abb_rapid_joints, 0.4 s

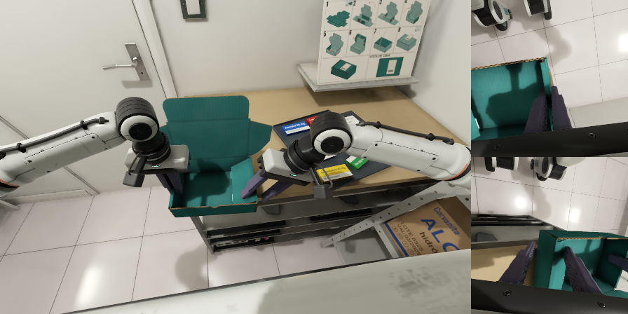R joints 55 54 -69 126 77 -70 71, 357 -96 894, 3 44 -90, 7 89 44, 56. L joints 68 35 -77 110 73 -96 68, 409 127 888, 0 0 -100, 7 100 0, 9. Torso joints 391. Base. Head -8 52. Camera 143 -10 1353, 61 -9 -79, -14 -99 0
T_ROB_R: MoveAbsJ [54.8,53.6,-68.9,125.8,77.4,-70.1,70.6], vmax, fine, tool0;
T_ROB_R: g_MoveTo 56.4;
T_ROB_L: MoveAbsJ [68.2,35.1,-77.0,109.6,73.4,-96.2,67.5], vmax, fine, tool0;
T_ROB_L: g_MoveTo 8.5;
Set_torso [390.7];
Set_base [0.0,0.0,0.0];
Set_head [-8.0,52.1];

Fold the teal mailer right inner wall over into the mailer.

T_ROB_R: MoveAbsJ [63.0,36.9,-77.0,120.1,70.5,-92.1,83.8], vmax, fine, tool0;
T_ROB_R: g_MoveTo 31.0;
T_ROB_L: MoveAbsJ [67.7,35.1,-77.3,109.7,72.9,-95.5,67.5], vmax, fine, tool0;
T_ROB_L: g_MoveTo 0.0;
Set_head [-8.1,52.0];
